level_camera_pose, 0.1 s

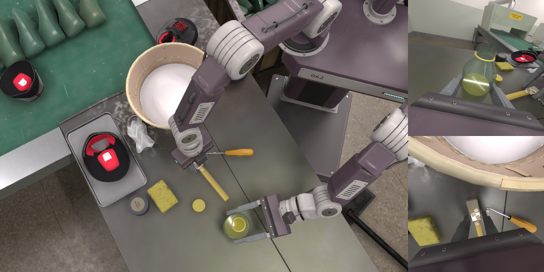R -24 1174 256, 11 98 -13, 77 0 64, 33. L 82 1139 68, -88 43 -22, -24 0 97, 70. Camera 1192, -1 96 28, 100 1 0
R494794314511598487577500564033 L520785267412543478476500597070

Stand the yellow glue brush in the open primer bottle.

R494794314511598487577500564000 L520785267412543478476500597059
